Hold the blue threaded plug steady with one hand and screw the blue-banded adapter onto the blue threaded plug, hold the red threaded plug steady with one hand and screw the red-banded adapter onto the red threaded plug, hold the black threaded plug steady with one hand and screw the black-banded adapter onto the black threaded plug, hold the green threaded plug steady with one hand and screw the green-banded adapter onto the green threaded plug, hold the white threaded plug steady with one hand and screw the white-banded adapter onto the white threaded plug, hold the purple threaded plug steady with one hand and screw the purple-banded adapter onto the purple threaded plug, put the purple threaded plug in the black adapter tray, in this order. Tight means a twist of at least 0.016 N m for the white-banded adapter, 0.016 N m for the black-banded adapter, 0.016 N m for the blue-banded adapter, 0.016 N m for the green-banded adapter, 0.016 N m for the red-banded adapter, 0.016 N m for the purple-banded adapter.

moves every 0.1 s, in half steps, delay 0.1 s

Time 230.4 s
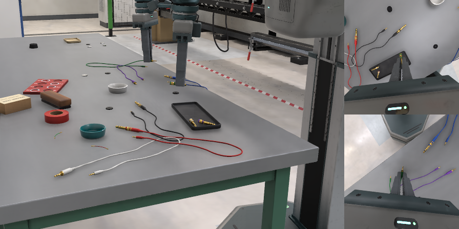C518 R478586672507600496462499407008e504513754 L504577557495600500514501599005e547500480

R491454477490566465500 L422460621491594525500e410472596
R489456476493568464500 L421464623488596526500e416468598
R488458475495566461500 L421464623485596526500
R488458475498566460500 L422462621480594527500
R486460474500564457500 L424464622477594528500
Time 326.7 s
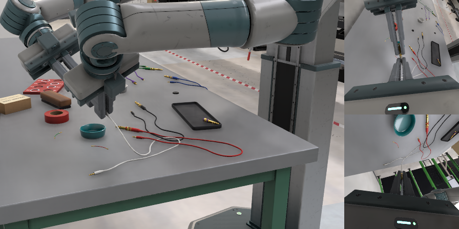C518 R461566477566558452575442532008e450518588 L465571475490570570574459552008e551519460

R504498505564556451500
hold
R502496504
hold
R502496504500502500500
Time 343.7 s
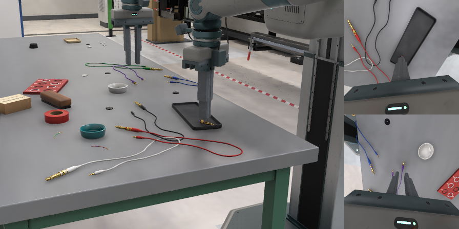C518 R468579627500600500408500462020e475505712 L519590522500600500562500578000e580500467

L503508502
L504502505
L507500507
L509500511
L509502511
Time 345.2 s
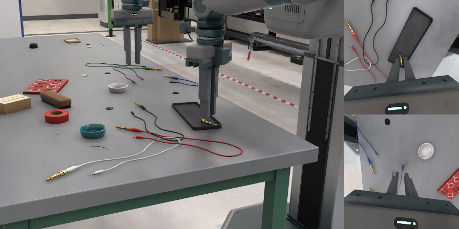C518 R468579627500600500408500462020e475505712 L522588522500600500562500578015e583500466

L509496494
hold
hold
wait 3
L501498503500500500494
L496498507500500500491
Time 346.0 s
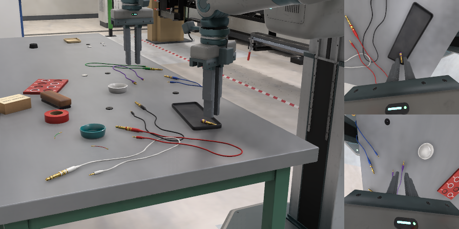C518 R468579627500600500408500462020e475505712 L524588520500600500562500578015e585500465

L489502512
L483506518500502500495
L483514518
L487518516
L493518510
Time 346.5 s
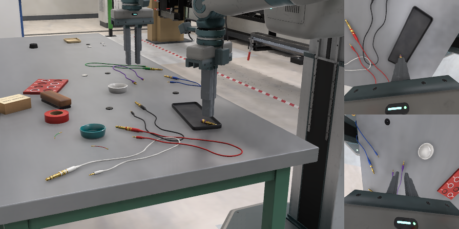C518 R468579627500600500408500462020e475505712 L521589523501600500563500578000e581501467

L497514505
L500508500
L499504497
L497500493e497498501
L495500489e499496502
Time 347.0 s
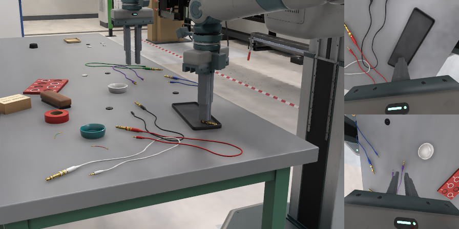C518 R468579627500600500408500462020e475505712 L520592523500600500563500578000e580502467

L495502489e496498502
L496500492e497500501
L499498494e500500500
L499494497e496498502
L503486499
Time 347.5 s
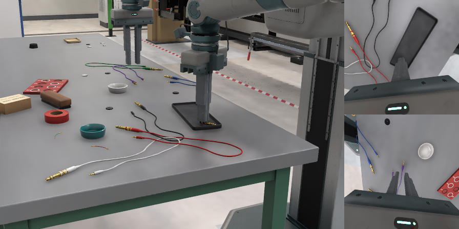C518 R468579627500600500408500462020e475505712 L519592522501600500563500578000e580501467

L503476499499500502514
L509478497499500502513
L518484491
L525490488
L526492486
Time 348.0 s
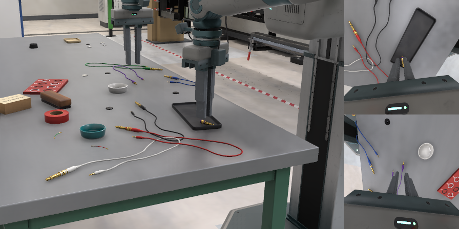C518 R468579627500600500408500462020e475506712 L520589521500600499563501578013e582500466

L518494491
L511496495500500500503
hold
hold
hold
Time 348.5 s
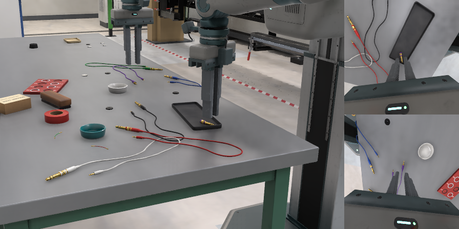C518 R468579627500600500408500462020e475506712 L523588519500600500563500578016e585499465

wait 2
L498500503500500500493
L494500506500500500490
L486502510
L480504513500500500495
L480512513
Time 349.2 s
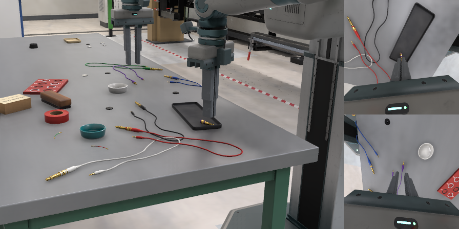C518 R468579627500600500408500462020e475506712 L522588520500600500563500578000e583500466

L485520512
L493520507
L498516503502500501500
L502508504
L507502504
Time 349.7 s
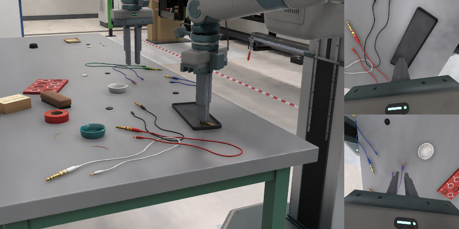C518 R468579627500600500408500462020e475506712 L519592521500600500563500578000e580502467

L511500509
L513502513
L513502513
L511500512
L509498508
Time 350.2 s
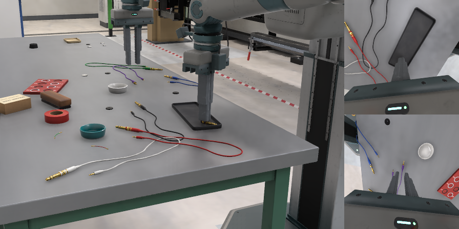C518 R468579627500600500408500462020e475506712 L520592523500600500563500578000e581502467

L507494504
L503486502
L503478499500500500514e500482500
L507478493500500500513
L514484486
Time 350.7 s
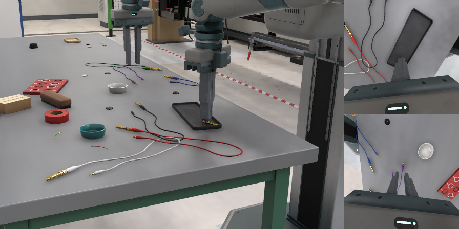C518 R468579627500600500408500462020e475506712 L521590524500600500563500578013e581501467

L520490480
L522494478
hold
L509496494500500500503
hold
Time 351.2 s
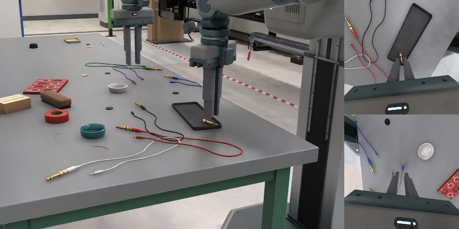C518 R468579627500600500408500462020e475506712 L524588520500600500563500578013e586499465

hold
hold
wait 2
L499498502500500500493
L494500506500500500490
L486502510
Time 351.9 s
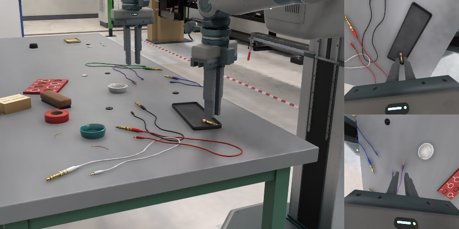C518 R468579627500600500408500462020e475505712 L524588520500600500563500578002e585499465

L481504514498500499495
L481512514
L485518512
L491520506
L496514502
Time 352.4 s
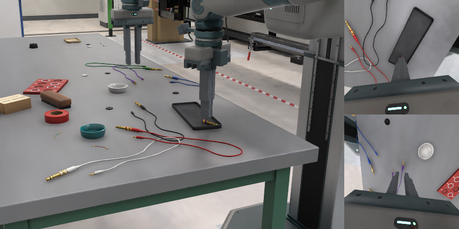C518 R468579627500600500408500462020e475505712 L521590522501600500563500578000e581500467

L501508503
L505502503
L509500508
L511500509
L511502509
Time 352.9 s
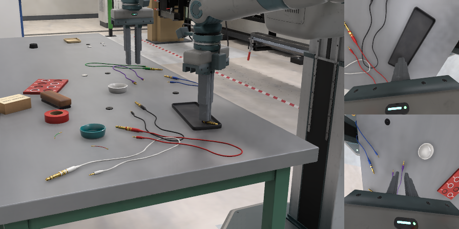C518 R468579627500600500408500462020e475505712 L520592523500600500563500578000e580501467

L509500508
L506498506
L505494503
L503486502
L503478499500500500514
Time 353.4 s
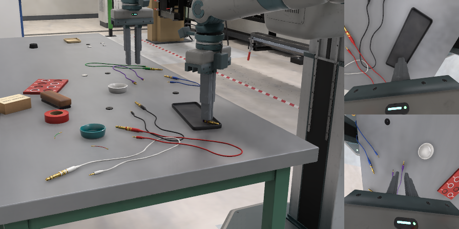C518 R468579627500600500408500462020e475506712 L522592525501600500563500578000e580501467

L509478494500500500513
L514482486500500500515
L519490482
L520492480
L516496487
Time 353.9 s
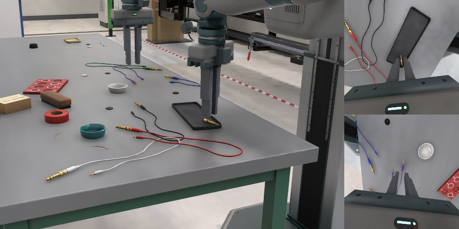C518 R468579627500600500408500462020e475505712 L524588522501600500563500578015e584500465

hold
hold
hold
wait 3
L499498502499500502494
L496498507499500502491
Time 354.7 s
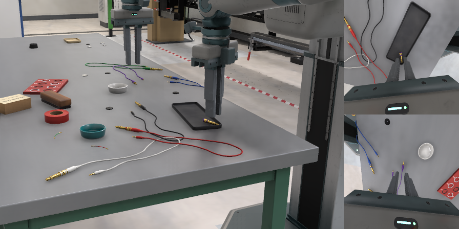C518 R468579627500600500408500462020e475506712 L525588521501600500563500578015e585500465

L489500512
L485504519502502501495e472500513
L485512519
L487518516
L493518510
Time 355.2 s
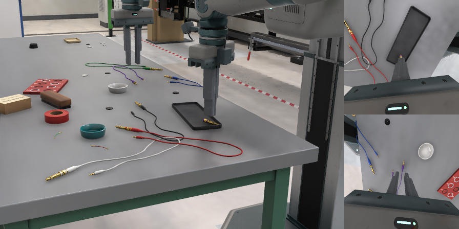C518 R468579627500600500408500462020e475505712 L522589524500600500563500577000e581500467

L499514504
L500508500
L499504497499500502500
L497500493
L494500491
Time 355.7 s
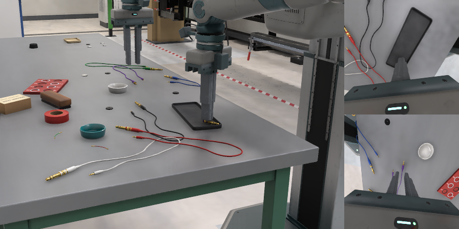C518 R468579627500600500408500462020e475505712 L522592524500600500563500577000e581501467

L494500491
L496500492
L498498496
L500494500
L502484501
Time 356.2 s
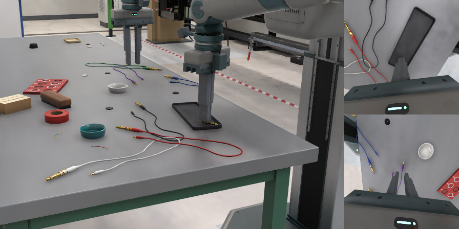C518 R468579627500600500408500462020e475506712 L520592523499600500563501577000e581501467

L503476499500500500514
L511478495500500500513
L517484489500500500509
L523490487
L524492485
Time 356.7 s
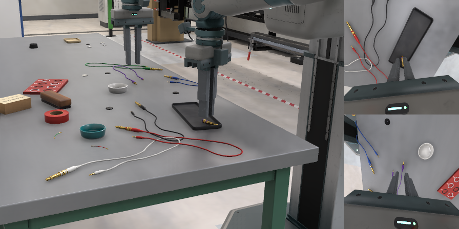C518 R468579627500600500408500462020e475505712 L522588522499600500563501577016e584500466

L518494491
L511496495
hold
hold
hold
hold
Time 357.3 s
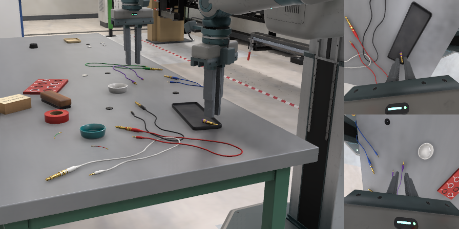C518 R468579627500600500408500462020e475505712 L524588520499600500564500577016e586500465

hold
L499498502500500500494
L494500506500500500491
L488502511
L483506515500502500495
L483512515
L485520512
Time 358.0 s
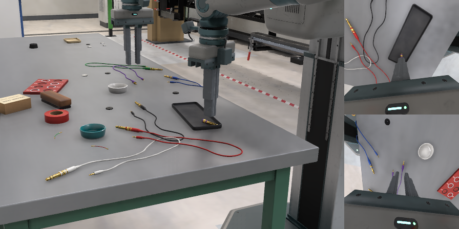C518 R468579627500600500408500462020e475505712 L522589521500600500564500577000e583500466

L491520506e479504510
L498516503e486502507
L502508504e493500503
L506504506
L509500508
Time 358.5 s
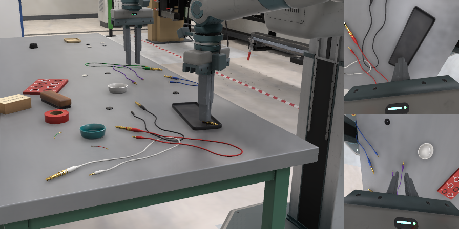C518 R468579627500600500408500462020e475505712 L520592523500600500564500577000e580501467

L509502511
L511502509
L509500508
L506498506
L503494502
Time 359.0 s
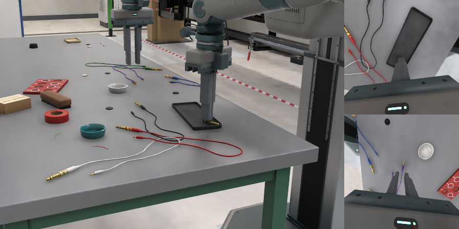C518 R468579627500600500408500462020e475505712 L522592524500600500564500577000e580501467

L503486502
L504478501500500500514
L509478494500500500513
L516484487500500500515
L519490482
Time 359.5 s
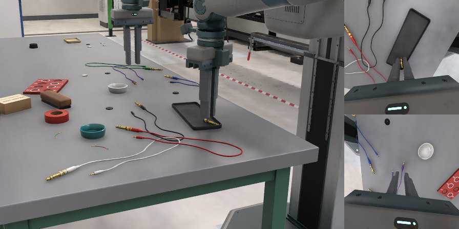C518 R468579627500600500408500462020e475505712 L522589524500600500564500577014e581500467

L520492480
L514494486
hold
hold
hold
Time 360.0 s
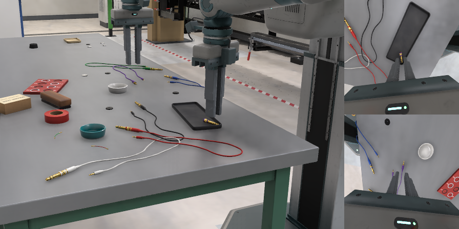C518 R468579627500600500408500462020e475505712 L525588521500600500564500577015e586499465

hold
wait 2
L501498503500500500494
L496498507500500500491
L490502515
L486506522500500500495
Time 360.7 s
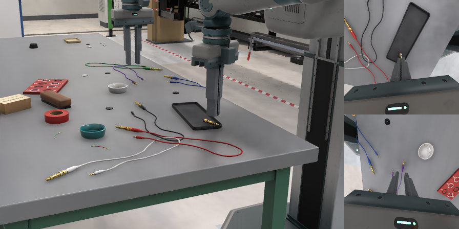C518 R468579627500600500408500462020e475505712 L525588522500600500564500577002e585499465

L486514522
L489518517500502500500
L494518508
L498514503
L500508500
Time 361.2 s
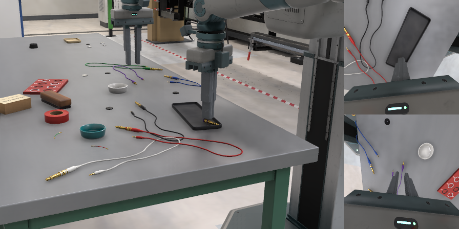C518 R468579627500600500408500462020e475505712 L522591525500600500565500576000e581502467

L498504496
L494500491
L490500486
L490502486
L492500490
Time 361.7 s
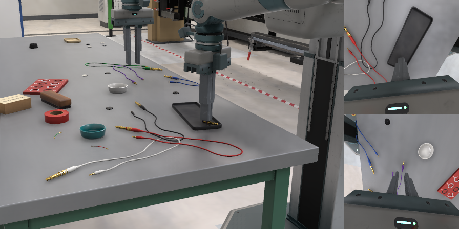C518 R468579627500600500408500462020e475505712 L520592523500600500565500576000e581502467

L496498495
L499494497
L502486501
L503478499500500500514
L511478495500500500513
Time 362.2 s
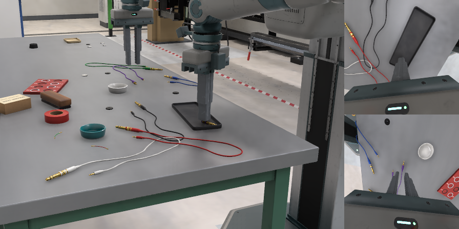C518 R468579627500600500408500462020e475505712 L520590522500600500565500576000e581501467

L518484491500500500515e517484492
L525490488e524492489
L526492486e523492491
L521494490
hold
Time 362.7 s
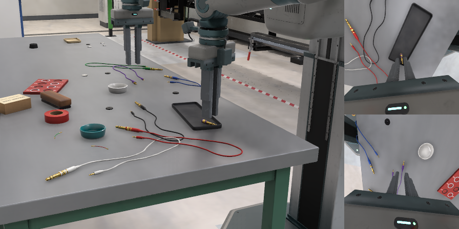C518 R468579627500600500408500462020e475506712 L524588520500600500565500576015e586499465

hold
hold
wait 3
L498498503500500500494
L494498506500500500491
L485502512
